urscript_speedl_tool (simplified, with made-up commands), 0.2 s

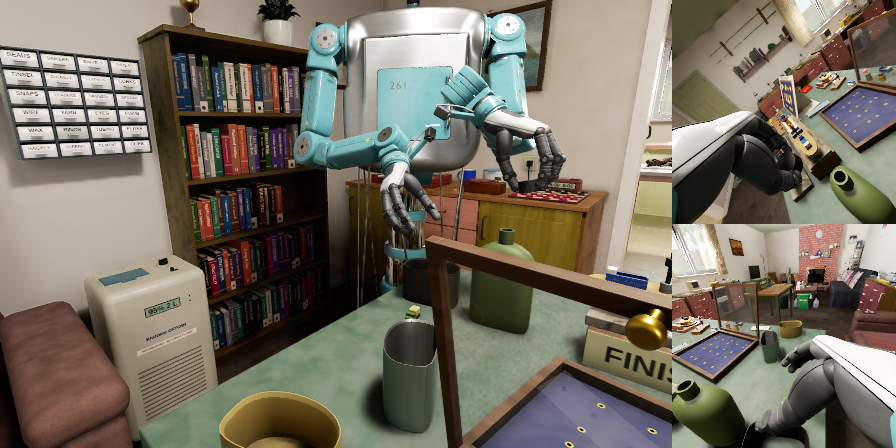R 159 171 670, 50 73 -46, -72 5 -70, 78, tips 15 1 125, 21 93 126, 4 93 125. L 327 95 616, 10 97 -22, -64 24 73, 26, tips 15 -26 124, 21 -66 125, 4 -67 125. Base. Camera 350, -1 25 97, 100 3 0

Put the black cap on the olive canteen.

right: speedl(in_tool([0.100, -0.066, 0.197, 0.27, 0.05, -0.52]), a=5)
right: rq_move(48)
right: set_thumb([0.000, 0.000, 0.000])
right: set_index([0.000, 0.000, 0.000])
right: set_middle([0.000, 0.000, 0.000])
left: speedl(in_tool([0.122, 0.045, 0.013, 0.19, -0.24, -0.13]), a=5)
left: rq_move(226)
left: set_thumb([0.000, 0.000, 0.000])
left: set_index([0.000, 0.000, 0.000])
left: set_middle([0.000, 0.000, 0.000])
set_base([0.000, 0.000, 0.00])
